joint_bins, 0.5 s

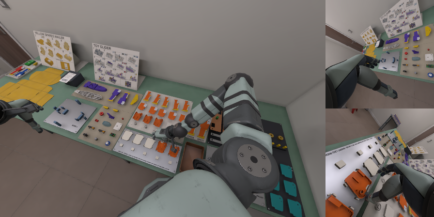R joints 90 56 34 128 -3 35 -96, 352 -168 54, 1 0 -100, 78 62 0, 66, tips 12 0 104, 20 78 105, 5 79 105, -8 34 55. L joints 158 28 28 113 39 -9 -16, 519 213 389, 0 0 -100, -100 0 0, 81, tips 13 10 103, 18 -89 104, 3 -89 105, -11 -90 102. Torso joints 829. Base. Head -31 54. Camera 115 -38 750, 50 -30 -81, -52 -85 0

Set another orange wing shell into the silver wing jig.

142 120 139 69 151 64 147 209 128 128 128 128 128 128 128 128 128 128 128 128 129 128 128 128 128 127 128 255 128 128 128 128 128 128 128 128 128 128 128 128 127 128 128 128 128 128
